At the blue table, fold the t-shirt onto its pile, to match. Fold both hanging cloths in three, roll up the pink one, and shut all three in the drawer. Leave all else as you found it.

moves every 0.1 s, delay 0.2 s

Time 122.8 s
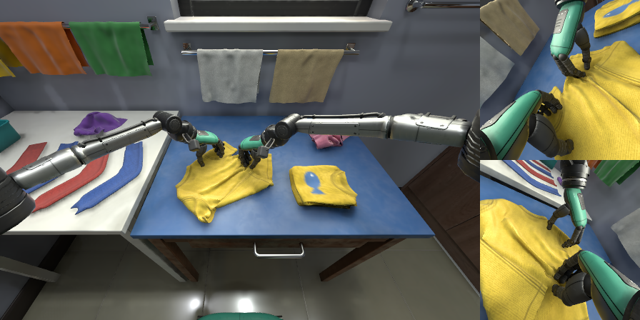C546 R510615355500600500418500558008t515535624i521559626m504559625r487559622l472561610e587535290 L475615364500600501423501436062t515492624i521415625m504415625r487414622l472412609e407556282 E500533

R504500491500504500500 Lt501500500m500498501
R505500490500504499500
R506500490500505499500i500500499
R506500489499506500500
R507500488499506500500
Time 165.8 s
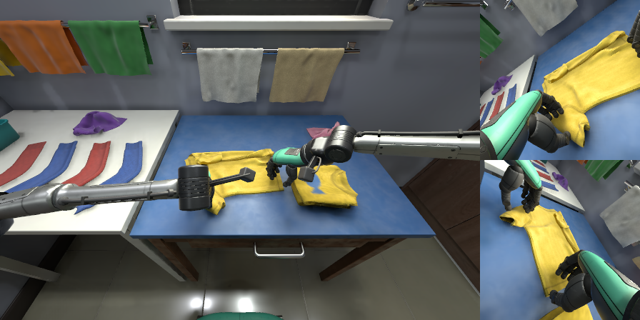C546 R533610334500600500426500568030t515524624i521569625m504570626r488570621l472573609e612529270 L478610318500600500531500405036t515478624i521428625m504428625r487426622l473425610e402558277 E500533

R499506500 L500505499
R499507500 L500506499
R499507499 L500507500
R499507499 L500508500
R498507500501500501500 L500507500
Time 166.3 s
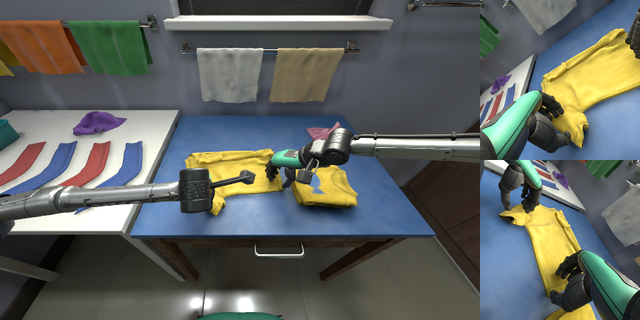C546 R532612334500600500426500567030t515524624i521569625m504570626r488570621l472573609e611529271 L478612318500600500530500405036t515478624i521428625m504428625r487426622l473425610e402559277 E500533

R498507500 L501506499
R499506500 L501505500
R499504500 L500505500
R500503500
Ri500501500 Li501500500
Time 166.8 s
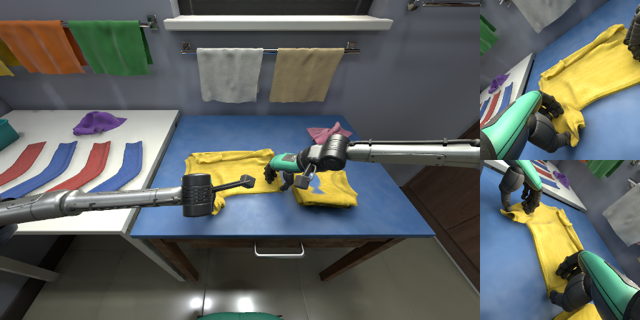C546 R532615334499600501426499567031t515524624i521569625m504570625r488570621l472573609e611531272 L478615318500600500531500405036t515479624i520428625m504428625r487426622l473425610e402560277 E500533

Rm500501500 L500503500t500501500m500499500
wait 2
Rt500504500i500495500m500495500r500496500l500495500 Lt500496500i500505500m500504500r500505500l500504500
R499503500 L499503501
Rt500504500i500495500m500495500r500495500l500495500 Lt500496500i500505500m500504500r500505500l500504500
R499503501t500504500i500495500m500495500r500495500l500495500 L499503502t500496500i500505500m500504500r500505500l500505500
Ri500495500m500495500 Lt500496500i500505500m500504500r500505500l500505500
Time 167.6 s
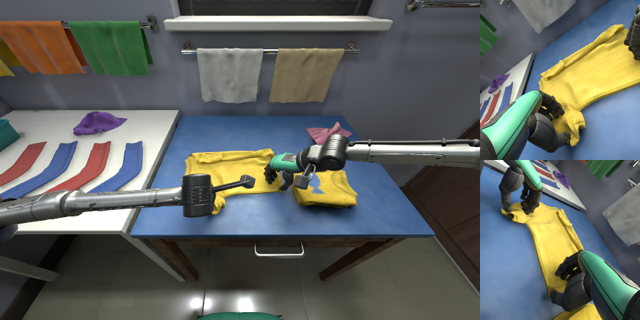C546 R531615334499600501426499568026t515525624i521566625m504566625r488567621l472569609e611531272 L478615319500600500530500405031t515477624i521431625m504431625r487430622l473428610e402560277 E500533

R499503501t500504500i500495500m500495500r500495500l500496500 L499503501t500496500i500505500m500504500r500505500l500505500
Rt501504500i500494500m500495500r500495500l500496500 L499503501t500495500i500505500m500504501r500505500l500506500
Rt501505500i500494500m500495500r500495500l500496500 Lt500495500i500505500m500504501r500505500l500506500
R500503500t501505500i500494500m500495500r500495500l500496500 L498503502t500495500i500506500m500505500r500505500l500506500
R499503501t500505500i500494500m500495500r500495500l500496500 Lt501495500i500506500m500505500r500505500l500506500
